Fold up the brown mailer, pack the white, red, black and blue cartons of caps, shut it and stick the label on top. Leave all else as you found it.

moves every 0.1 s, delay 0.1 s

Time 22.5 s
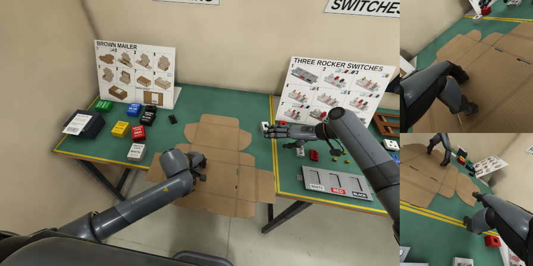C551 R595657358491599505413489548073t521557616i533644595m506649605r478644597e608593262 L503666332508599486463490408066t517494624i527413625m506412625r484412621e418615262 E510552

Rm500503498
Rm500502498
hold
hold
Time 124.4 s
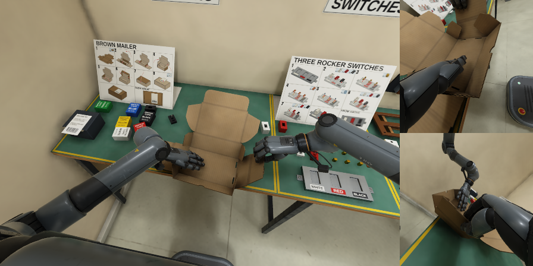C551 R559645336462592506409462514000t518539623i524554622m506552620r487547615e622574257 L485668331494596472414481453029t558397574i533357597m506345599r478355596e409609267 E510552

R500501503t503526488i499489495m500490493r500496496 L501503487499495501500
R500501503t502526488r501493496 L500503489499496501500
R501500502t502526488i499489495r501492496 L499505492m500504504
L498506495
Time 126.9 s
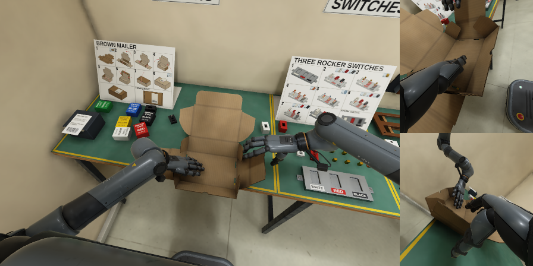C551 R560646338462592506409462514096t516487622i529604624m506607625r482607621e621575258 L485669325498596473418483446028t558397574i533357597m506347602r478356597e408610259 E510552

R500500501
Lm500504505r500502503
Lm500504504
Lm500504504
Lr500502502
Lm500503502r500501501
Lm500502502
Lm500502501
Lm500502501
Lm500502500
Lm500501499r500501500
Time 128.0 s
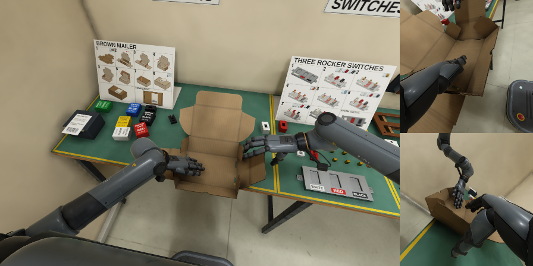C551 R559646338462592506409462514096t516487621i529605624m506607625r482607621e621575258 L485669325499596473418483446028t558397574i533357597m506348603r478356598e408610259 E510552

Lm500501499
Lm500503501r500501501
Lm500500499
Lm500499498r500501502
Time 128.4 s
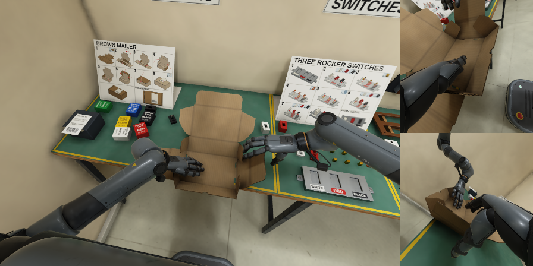C551 R559646338462592506409462514096t516487621i529605624m506607625r482607621e621575258 L485669325498596472418482446029t558397574i533357597m506347599r478355595e408610259 E510552

Lm500503503r500502503
R502489500 Lm500503505r501503504
R504471499500501499500
R503474500 Lm500503505
R501490500500500500500 Lr501503504
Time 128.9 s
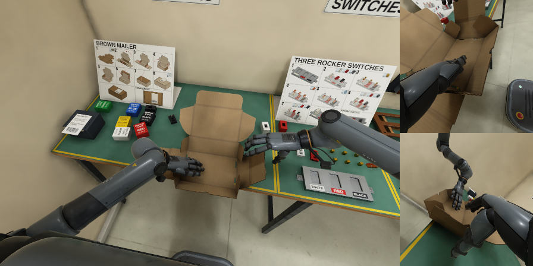C551 R560640337463593506409462515096t516487621i529605624m506607625r482607621e623572256 L485669325498596472418482446029t558397574i533357597m506347600r478355596e408610259 E510552

R500500501 Lm500502503
Lm500504504r501504504
L500501501500500500500m500504505r501505504
R500500500 Lr501504503
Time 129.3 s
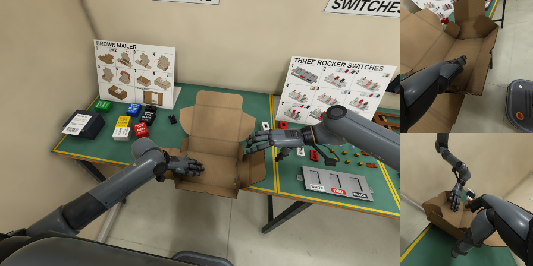C551 R561637337463593506409462515096t516487621i529605624m506607625r482607621e624571255 L485669325498596473418483446028t558397574i533357597m506347601r478356597e408610259 E510552

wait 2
Lm500501501r500500501
hold
Lm500501501
R500500500 Lm500501501
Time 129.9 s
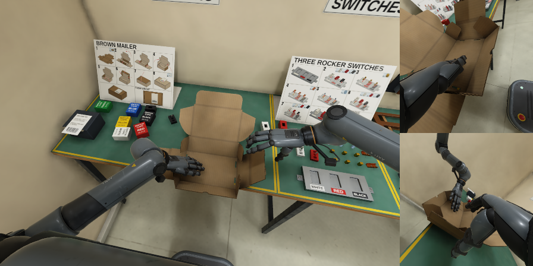C551 R561637337463593506409462515096t516487621i529605624m506607625r482607621e624570255 L485669325499596474418484445028t558397574i533357597m506348602r478357598e408610259 E510552

R501496499 L498503498496500503500m500501501
R503491498500501499500 L497505498494500504500r500500501
R501483497498502496500 L498505498m500501501r500501501
R498479496497504493500 Lm500502503
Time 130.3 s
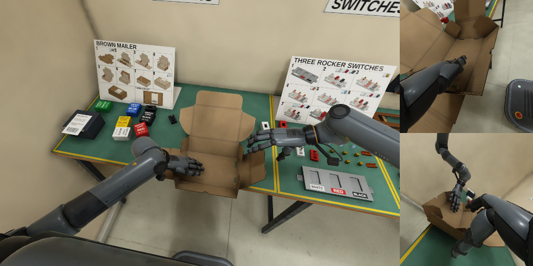C551 R561635337464593506408464516096t516487621i529605624m506607625r482607621e624569255 L485669325497596471418481446029t558397574i533357597m506346600r478355596e408610260 E510552

R494484494496507490500 Lr500501502
R491493492495509488500 Lr500502502
R490497491494510486500 Lm500502502
R490498491494511486500 Lm500503504r500501500
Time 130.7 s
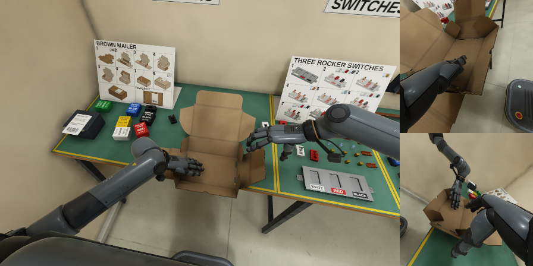C551 R559629333480598503406480528096t516487621i529605624m506607625r482607621e627560253 L485669325498596472418482446029t558397574i533357597m506346600r478355596e408610260 E510552

R489498492494510486500 Lm500504504r500502502
R489498492494510486500 Lr501503503
R489498492495510486500e498491508
R489499492495511487500e497493510
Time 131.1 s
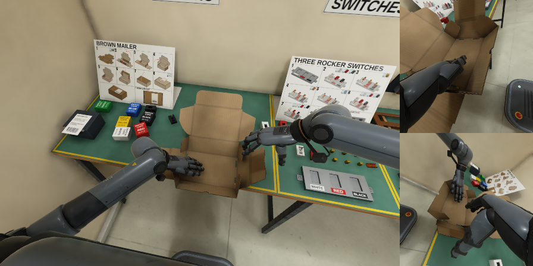C551 R555628329501600495410503543096t516487621i529605624m506607625r482607621e628553254 L485669325498596471418482446029t558397574i533357597m506346600r478355595e408610260 E510552

R488500492495511487500e495500513 Lm500504505r501504504
R487501493495512488500
R483505494495514490500 Lm500505505
R480510495495515493500 Lm500505505r501504504
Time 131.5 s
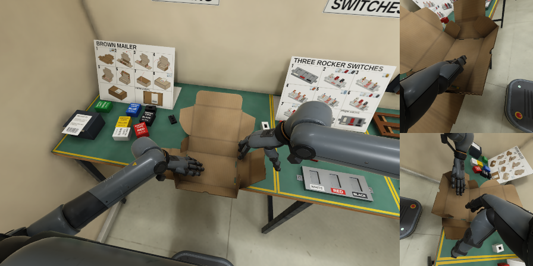C551 R550628326518598486421522557096t516487621i529605624m506607625r482607621e626553259 L485669325497596471418482446029t558397574i533357597m506346600r478355596e408610260 E510552

R477513495496516495500 L498505498
R475514496496517497500 Lm500505506
R474515496496518497500 Lr501503504
R475516496497518497500 Lr501504506
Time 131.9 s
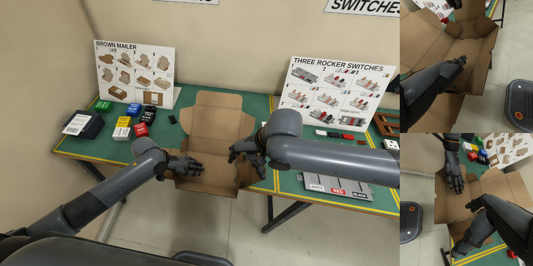C551 R539635323519595474442532575096t516487621i529605624m506607625r482607621e619563270 L485669325498596471418482446029t558397574i533357597m506347601r478356596e408610260 E510552

R475515496498517497500 Lr501503505
R477515496498517498500
R480515495500518499500 Lr501503504
R484515495503517499500e487518506 Lm500506506r501502502
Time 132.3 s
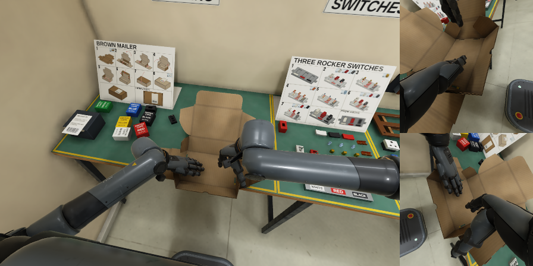C551 R530640321515593468462536585096t516487621i529605624m506607625r482607621e613570275 L485669325498596472418482446029t558397574i533357597m506347601r478355597e408610260 E510552

R487515496505517499500e489517503 Lr501503503
R488515496506517499500 Lr501503504
R489517496506515499500 Lr501503503
R490521496506513500500 L498504498
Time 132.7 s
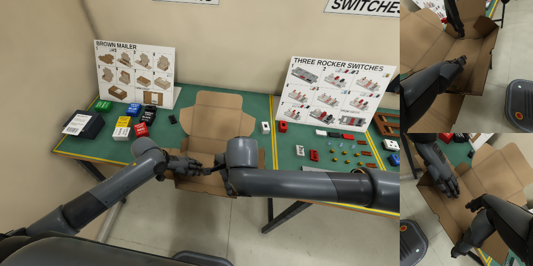C551 R524647319508596472486529595096t516487621i529605624m506607625r482607621e608578276 L485669325498596472418482446028t558397574i533357597m506347601r478355597e408610260 E510552

R494527497504509500500 L498500498m500506507r501504504
R497531498502505500500 L498494499497501503500r501503503
R499530499 L497488502499503502500
R500527498e496508497 L496484506503505499500m500503503
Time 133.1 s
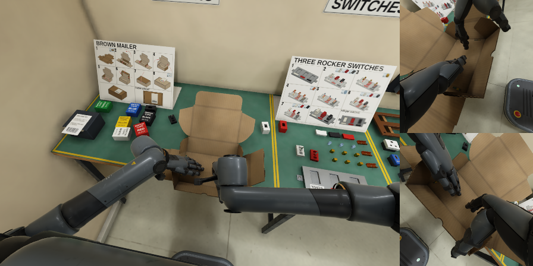C552 R521659318506597476497525597096t516487621i529605624m506607625r482607621e604587274 L485667325496596471418480447026t558397574i533357597m506351606r478359600e408609260 E510552

R501522497 L494484510508507497500m500497497r500498498
R501517497 L492486512511509496500m500495494r500497497
R501514496 L491488514512511495500m500495495
L491490516513511494500
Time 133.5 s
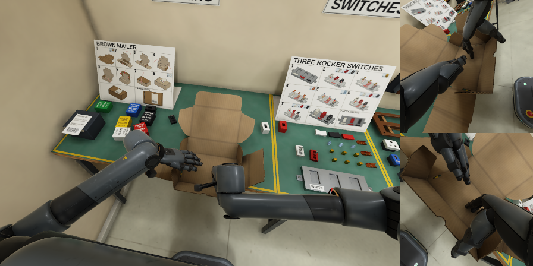C551 R521665319506598479497521598096t516487621i529605624m506606623r482607621e602590274 L482660330498599484411491455027t558397574i533357597m506349603r478357598e404607261 E510552

Rm500502502 L492493517511511492500m500499499
L493495517508511491500
Rm500503502 L495498516503510489500
Rm500504502 L498501514499509486500
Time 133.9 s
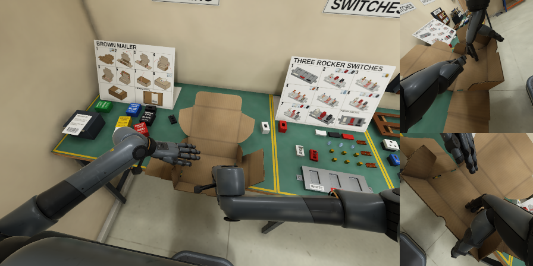C551 R521665319506598481497519598096t516487621i529605624m506605624r482607621e602590273 L479657337509600498405508470028t558397574i533357597m506347602r478356597e400603262 E510552

L500503514497509485500
Rm500505502 L501505514496509485500
L502505514496510484500
L502505514496510484500
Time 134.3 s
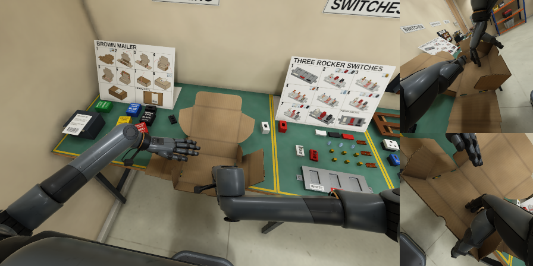C551 R521665319506598481497519598096t516487621i529605624m506605625r482607621e602590273 L480658342530595491406528483028t558397574i533357597m506347602r478356597e402603268 E510552

Rm500506501 L501505514496510484500
L501506515495509485500
Rm500507500 L503508516495509486500
L506510518496508487500
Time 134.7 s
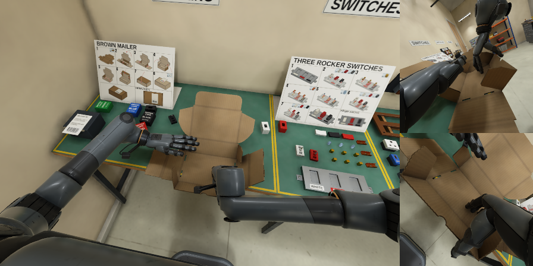C551 R521665319506598482497519598096t516487621i529605624m506605625r482607621e602590273 L481660347549585480413549493028t558397574i533357597m506347602r478356597e411606278 E510552

Rm500507500 L512515522497506490500
Rm500507500 L516520525498504494500
Rm500508500 L513515518
hold
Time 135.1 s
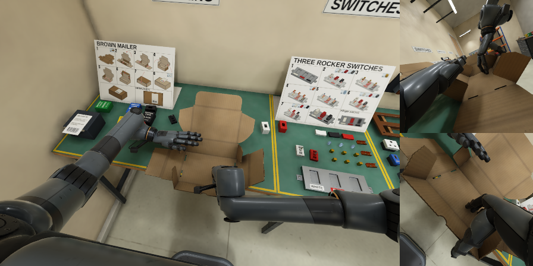C551 R521665318506598482497519598096t516487621i529605624m506606625r482607621e602590273 L487665356559576472421561499028t558397574i533357597m506347602r478356597e428604295 E510552

hold
Rm500509499
Rm500509499
hold
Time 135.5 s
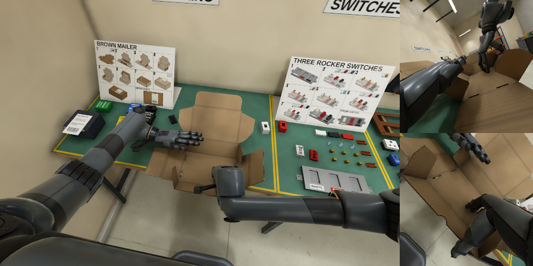C551 R521665319506598481497519598096t516487621i529605624m506607625r482607621e603590273 L487666356558577472420560499028t558397574i533357597m506347602r478356597e430603297 E510552

L500503503
L500503504
L500503504
hold
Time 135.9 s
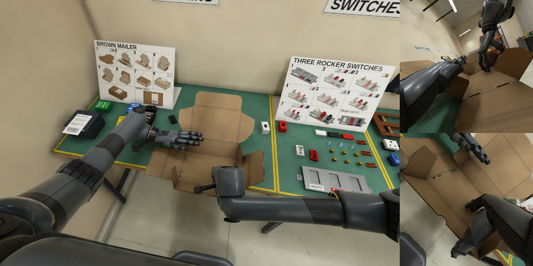C551 R521665318506598481497519598096t516487621i529605624m506607624r482607621e602590273 L487666357558577472420560499028t558397574i533357597m506347602r478356597e431603298 E510552

Rm500509499
hold
hold
hold
Rm500509500
hold
hold
Rm500510500
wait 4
Rt502512502
Rt503522503
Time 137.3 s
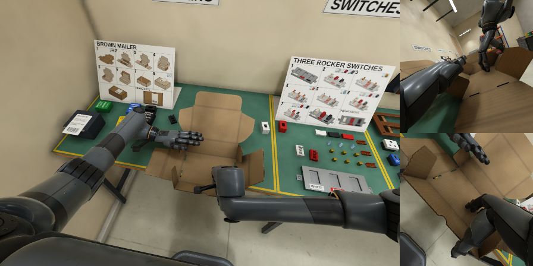C551 R521665318506598481497519598096t516487621i529605624m506607625r482607621e602590273 L487667357558577472420560499028t558397574i533357597m506347602r478356597e431603298 E510552

Rt504527504
Rt503525502
Rt503524501
Rt503524500
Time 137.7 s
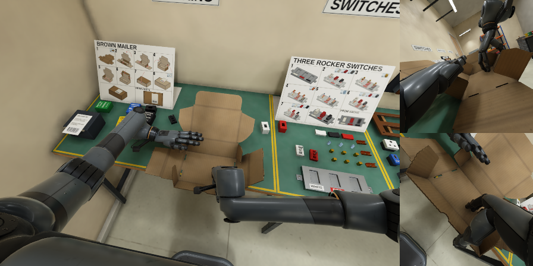C551 R521665318506598481497519598086t520506625i529605624m506612624r482607621e602590273 L487666357558577473420560499028t558397574i533357597m506347602r478356597e431603298 E510552

Rt503525499
Rt503525497
Rt503526496
hold
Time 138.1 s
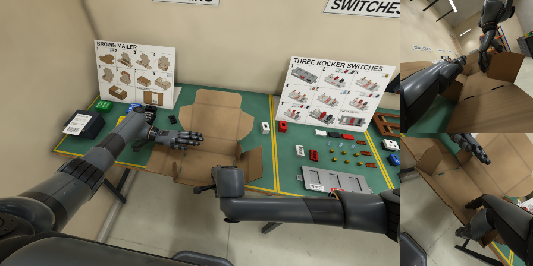C551 R521665318505598481497519598068t523527625i529605624m506619622r482607621e603590273 L487667357558577472420560499028t558397574i533357597m506347602r478356597e431603298 E510552

L500501502
hold
hold
Rt501509497
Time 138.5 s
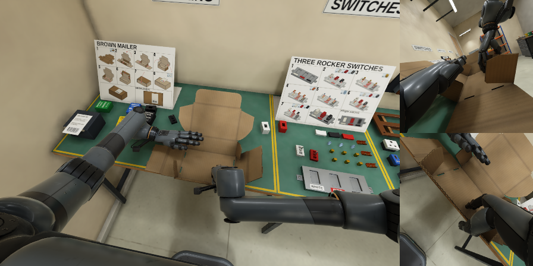C551 R521665318505598482497518598053t525542622i529605624m506619623r482607621e603591273 L487666357558577472420560499028t558397574i533357597m506347602r478356597e431603298 E510552

Rt503524488
Rt503524488
Rt503522487
R503511499t503519487
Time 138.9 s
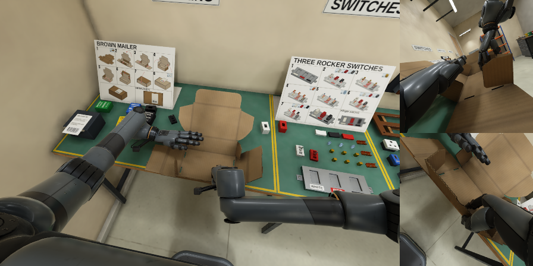C551 R521665318505598482497518598037t527559615i529605624m506619622r482607621e603591273 L487666357558577472420560499028t558397574i533357597m506347602r478356597e431603298 E510552

hold
Rt502509492
hold
hold
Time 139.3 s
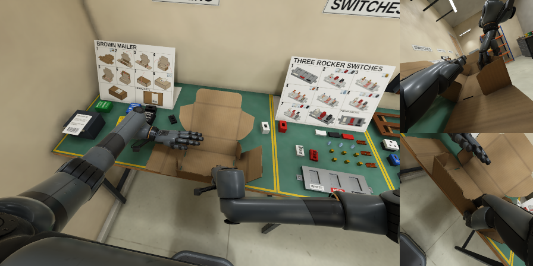C551 R521665318505598482496518598029t528568610i529605624m506622621r482607621e603591273 L487666357558577472420560499028t558397574i533357597m506347602r478356597e431603298 E510552

L497506507500501499500
L495509509501502498500
L497510505
L499510498
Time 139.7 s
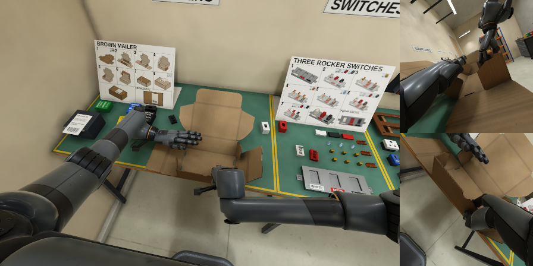C551 R521665318505598482497518598029t529568609i529605624m506622621r482607621e603591273 L486668359559576472421561501028t558397574i533357597m506347602r478356597e436599303 E510552

L499507492
L497505488
L497505486
L498505486
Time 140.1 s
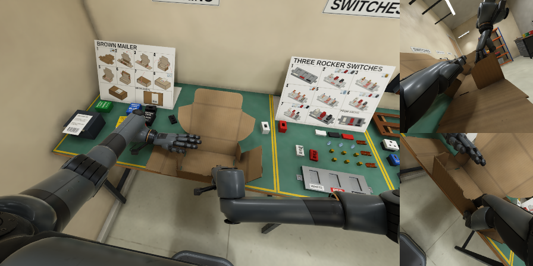C551 R521665318505598482496518598029t529568609i529605624m506622621r482607621e603591273 L485670355559576473421561501029t558397574i533357597m506347601r478355596e434602300 E510552

L499507486499500500500
L500508488501500500500
L501509490504500499500r500501502
L501510492505500499500
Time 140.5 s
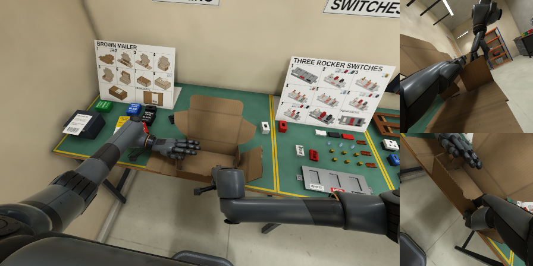C551 R521665318505598482497518598029t529568609i529605624m506622621r482607621e603591273 L485671349559577475421562503029t558397574i533357597m506347601r478355596e428607292 E510552

L501507496503500499500t502501500
L500508496501500500500t503501501
L501508497
Lt505502501
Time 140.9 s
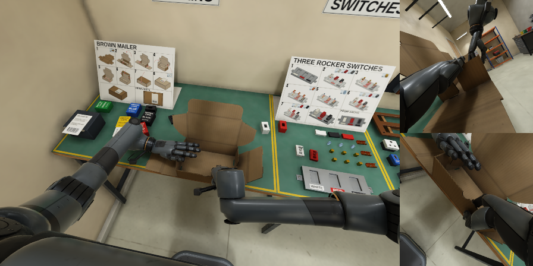C551 R521665318505598482496518598029t529568609i529605624m506622621r482607621e603591273 L485672348560577478422563505027t554395574i533357597m506347601r478356597e426608288 E510552

Lt506502500
Lt505502500r500501500
Rt498488508i500501500m500500501 Lt506502500r500501500
Rt496474514m500500501 Lt506502500r500500499
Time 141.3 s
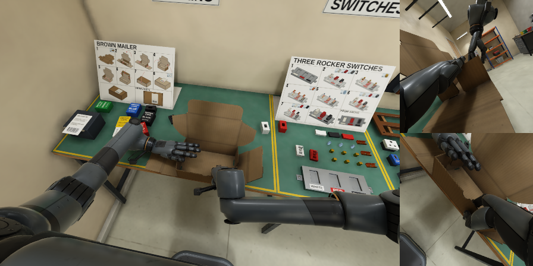C551 R521665318505598482496518598029t529568609i529605624m506622621r482607621e603591273 L485671348560577478422563505027t554395574i533357597m506347601r478357599e426608289 E510552

Rt497477512m500501500 Lt508503500r500499498
Rt497475509i500499500m500501500 Lr500499497
Rt496470506m500501500 Lr500498496
Rt496470504m500500501 Lt507503500r500498495
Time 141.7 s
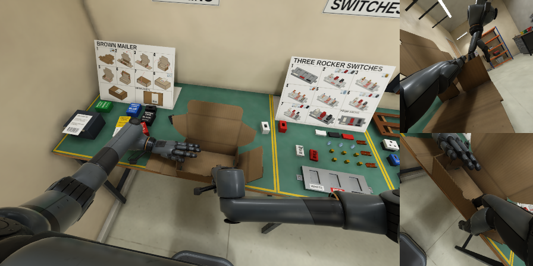C551 R521665318505598482497519598058t525539624i529604624m506622621r482607621e603591273 L485671348560577478422563505028t557396574i533357597m506347601r478359601e426608288 E510552

Rt496469501i500501500 Lr500497494
Rt497475499 Lr500497494
Lr500498498
Rt499492498 Lr500500501
